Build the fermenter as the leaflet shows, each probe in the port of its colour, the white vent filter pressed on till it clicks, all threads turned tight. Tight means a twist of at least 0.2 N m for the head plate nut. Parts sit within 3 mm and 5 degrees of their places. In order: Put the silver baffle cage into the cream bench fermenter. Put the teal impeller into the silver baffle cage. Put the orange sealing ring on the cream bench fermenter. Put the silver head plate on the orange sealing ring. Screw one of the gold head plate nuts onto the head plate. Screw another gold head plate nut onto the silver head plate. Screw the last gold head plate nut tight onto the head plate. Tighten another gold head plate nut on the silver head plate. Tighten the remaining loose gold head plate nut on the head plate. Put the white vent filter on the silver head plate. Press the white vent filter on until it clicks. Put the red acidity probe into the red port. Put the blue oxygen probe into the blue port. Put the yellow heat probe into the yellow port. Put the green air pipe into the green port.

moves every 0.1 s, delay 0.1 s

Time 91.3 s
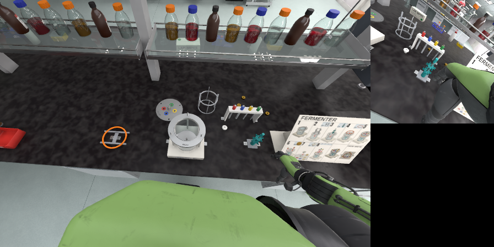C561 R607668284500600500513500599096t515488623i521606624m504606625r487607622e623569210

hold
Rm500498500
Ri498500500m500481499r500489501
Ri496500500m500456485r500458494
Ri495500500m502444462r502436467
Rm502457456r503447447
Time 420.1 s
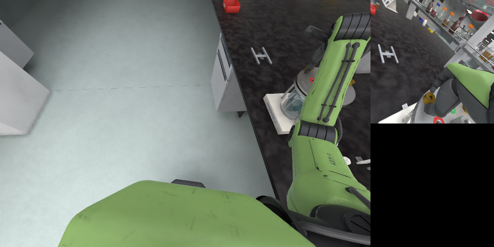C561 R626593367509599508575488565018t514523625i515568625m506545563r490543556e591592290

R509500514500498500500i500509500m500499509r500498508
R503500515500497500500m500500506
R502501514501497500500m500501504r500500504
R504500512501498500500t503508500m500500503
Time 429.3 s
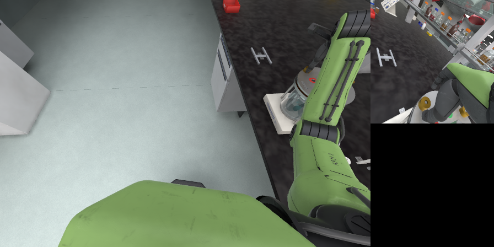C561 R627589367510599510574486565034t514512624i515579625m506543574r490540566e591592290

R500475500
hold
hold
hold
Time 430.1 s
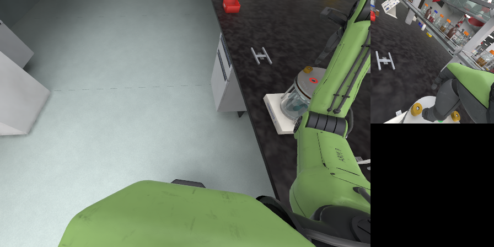C561 R629581366510599509575487565030t515516624i515577625m506543574r490540566e592586293

R532499489500511503500t500501500i500499500
R540500484499514504500t501505499i501494499m500500499r500500499
R545501480499515504500t500502500i500499500m500501500r500500501
R545505474498516504500t500503500i500496500m500500499r500500501
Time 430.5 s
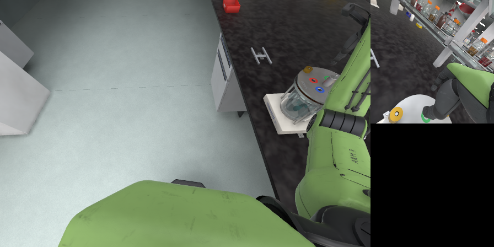C561 R642581362506600507585491552023t515520624i515573625m506543574r490540565e598581291

R544508470498516504500t500499500i500502500m500500501r500500501
R540512467497516504500t499500500i500501500
R537514465496516504500t500499500
R533518463496517504500
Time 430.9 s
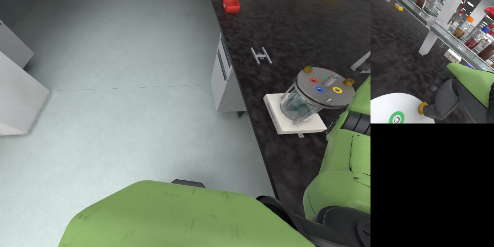C561 R660584349501600502595498532023t515520624i515573625m506543574r490540566e605576286

R530519463496516504500
R525518466496514503500
R520516470496512502500
R513514477497509502500
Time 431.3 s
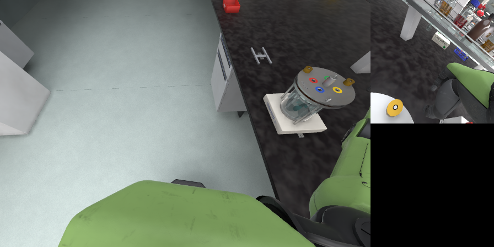C561 R671591335496600497599505511023t515520624i515574625m506543575r490540566e610575280

R509510483497507501500
R504505491
hold
R500500500500500500500
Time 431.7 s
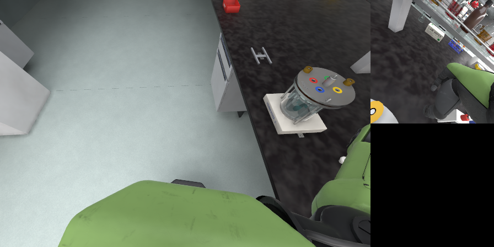C561 R675595329494600494600506502023t515520624i515574625m506543575r490540566e612575277

R500500500
hold
B500500499
B500500491
B500500475
B500500457
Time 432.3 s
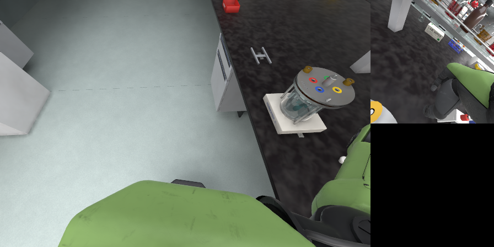C561 R675595329494600494600506502023t515520624i515574625m506543575r490540566e613575276

R502499497500501500500 B500500442
B500500433
B500500428
B500500429
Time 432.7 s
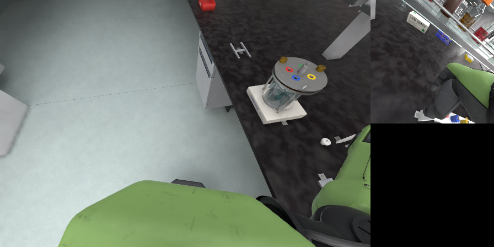C561 R675595329494600494600506502023t515520624i515574625m506543575r490540566e614575273

B500500435
B500500447
B500500462
R498500501 B500500479
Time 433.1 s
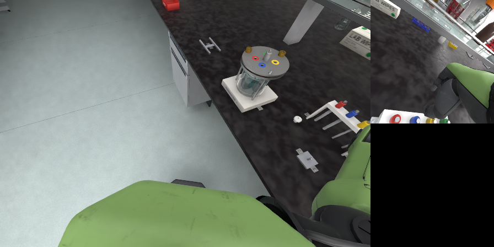C561 R675595329494600494600506502023t515520624i515574625m506543575r490540566e612575277

R498500502 B505500491
R498500502 B517500491
R499501502 B533500483
R500502504499500500500 B547499475
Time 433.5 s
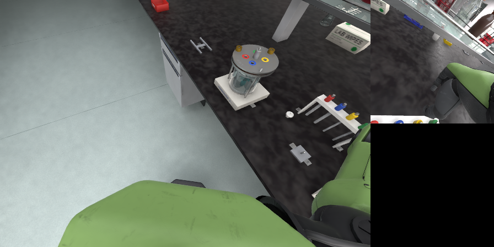C561 R675595330494600495600506502023t515520624i515574625m506543575r490540566e613575278

R502503503 B555499470
B557498469
B553499471
B543499477
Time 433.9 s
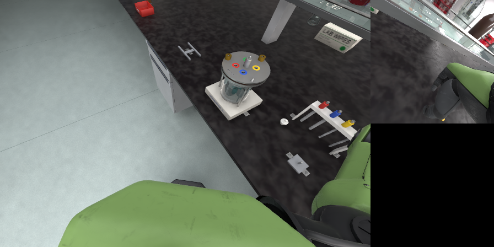C561 R675595329494600494600506502023t515520624i515574625m506543575r490540566e612575276

B528500486
R498498499
hold
hold
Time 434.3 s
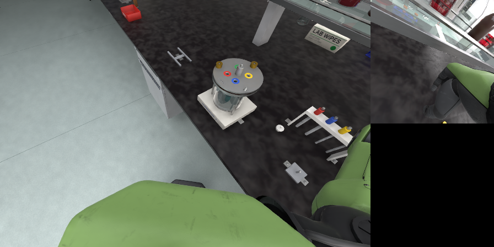C561 R675596329494600494600507502023t515520624i515574625m506543575r490540566e612575275

R500499499500500500500
hold
hold
hold
